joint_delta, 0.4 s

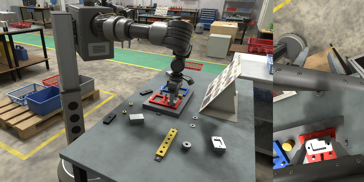R joints 101 68 -125 120 -66 -9 13, 380 -446 908, 0 0 -100, -81 -59 0, 69. L joints 117 57 -129 111 -70 8 48, 460 430 1001, 0 0 -100, 100 -5 0, 55. Torso joints 791. Base. Camera -235 -1216 1422, 40 81 -44, 90 -43 3

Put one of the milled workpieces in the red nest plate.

R496498500500503498502511 L500500500499500500499500 B500500500
